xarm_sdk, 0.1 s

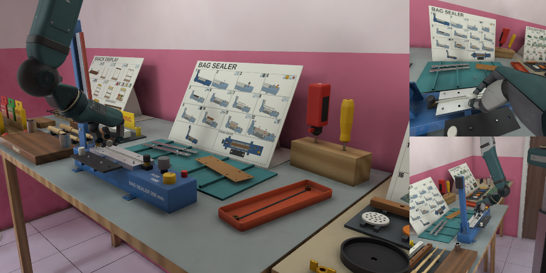R 348 -273 899, 51 7 -86, 13 -99 -1, 4, tips 15 33 125, 16 59 125, 6 44 67. Base. Camera -499 -459 1138, 96 -5 -26, -6 -100 -1
arm.set_servo_cartesian([348.1, -272.8, 899.4, -179.5, -30.7, 7.0])
arm.set_gripper_position(32)
arm.move_thumb(14.7, 33.0, 124.9)
arm.move_index(16.0, 59.5, 125.3)
arm.move_middle(6.3, 43.6, 67.2)
base.move(0.0, 0.0, 0.0)

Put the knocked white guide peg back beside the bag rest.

arm.set_servo_cartesian([343.1, -273.8, 903.7, -180.0, -24.7, 12.5])
arm.set_gripper_position(0)
arm.move_thumb(15.7, 40.0, 123.1)
arm.move_index(16.7, 54.0, 124.4)
arm.move_middle(6.2, 43.5, 67.0)
